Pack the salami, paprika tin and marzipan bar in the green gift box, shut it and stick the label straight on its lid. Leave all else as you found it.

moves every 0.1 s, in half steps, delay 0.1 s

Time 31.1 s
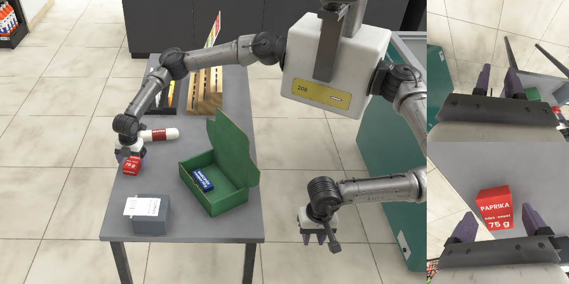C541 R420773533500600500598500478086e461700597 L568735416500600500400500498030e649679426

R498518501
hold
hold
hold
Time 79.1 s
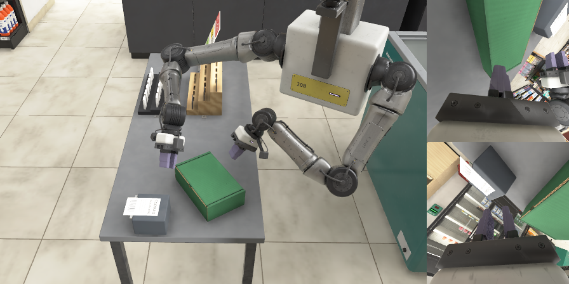C541 R456741495487568428556565551029e462697610 L515745514443580481425440471000e602741482

R438494498472488522500 L489494493499468496500
R439494497472488522500 L495496497500480497500
R442496497470488521500
R451496495474488518500 L502500499
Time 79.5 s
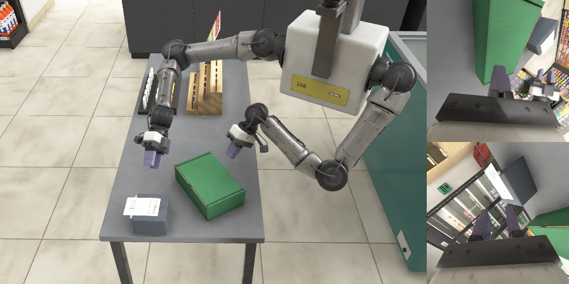C541 R443740495485549414539583541030e462696612 L514744513451582471430443458000e599740486

R458498495478490517500
R458496495480492516500
R457500493476492518500
R458502492473488521500
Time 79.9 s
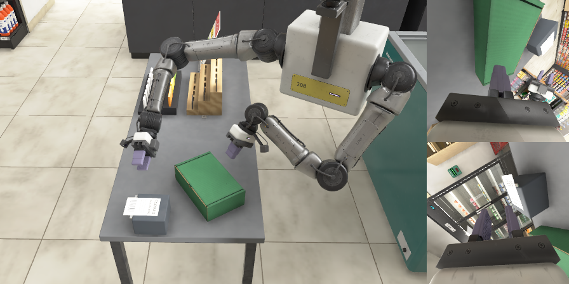C541 R433739494486532406525593528030e460690608 L514744513451582471430443458000e599740486

R469512489473486521500
R475512487472488522500
R483520485472488522500
R490522485475488520500
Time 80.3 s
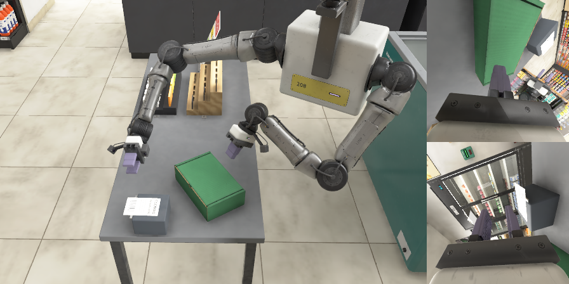C541 R426741491492510401507599509030e459696600 L514744513451582471430443458000e599740486

R497514490483494511500
hold
R500502500500500500500
hold
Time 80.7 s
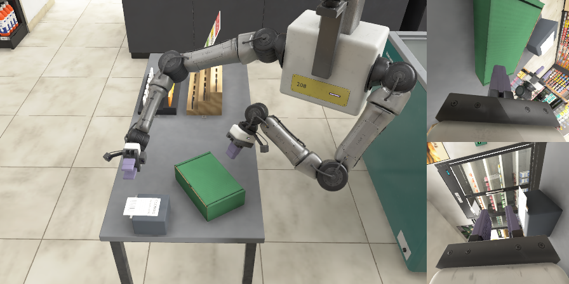C541 R426744490496499400500600499030e460700597 L514744513451582471430443458000e599740486

hold
R498528491
R498556484
R501568479
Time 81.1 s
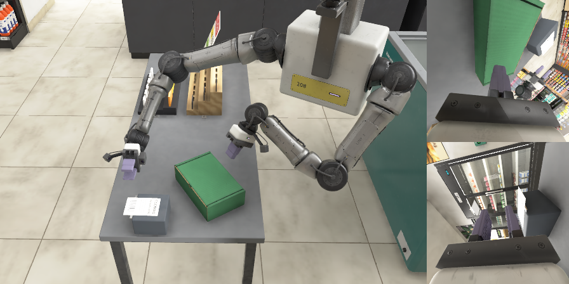C541 R425748489496500400500600500030e461704593 L514744513450582471430443458000e599740486

R502564476
R498546468
R495524458
R497508451
